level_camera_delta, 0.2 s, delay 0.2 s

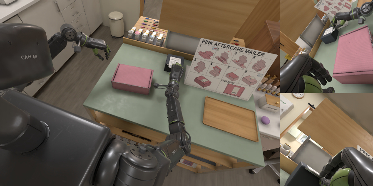R 262 648 642, 23 49 84, 12 -87 48, 0, tips 15 39 124, 21 52 125, 5 52 125, -12 50 122, -27 49 109. L -178 567 617, 17 98 6, -93 18 -32, 10, tips 15 -34 124, 21 -60 126, 4 -59 125, -13 -60 122, -28 -63 109. Base. Camera 1580, 5 83 55, 100 -5 0

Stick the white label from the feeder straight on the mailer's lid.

R499499498500500501500t501513495i500493497m500495498r500497499l500500500 L500500500t500500500i500500500m500501500r500500500l500499500
